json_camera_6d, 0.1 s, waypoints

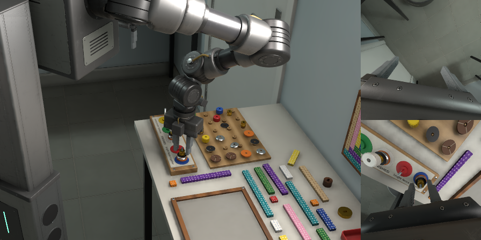R 6 88 1531, -4 82 57, 88 30 -38, 32. L -230 -302 1904, -4 82 57, -88 -30 37, 110. Camera 1010, 3 -82 -57
{"right": {"position": [0.006, 0.088, 1.531], "rotation": [0.479, -0.481, 0.734, 0.877, 0.300, -0.376], "gripper": 0.032}, "left": {"position": [-0.230, -0.302, 1.904], "rotation": [-0.475, 0.486, -0.734, -0.879, -0.296, 0.374], "gripper": 0.110}}

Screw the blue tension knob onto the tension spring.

{"right": {"position": [0.006, 0.077, 1.524], "rotation": [0.479, -0.481, 0.734, 0.877, 0.300, -0.376], "gripper": 0.032}, "left": {"position": [-0.231, -0.302, 1.905], "rotation": [-0.475, 0.486, -0.734, -0.879, -0.296, 0.374], "gripper": 0.110}}
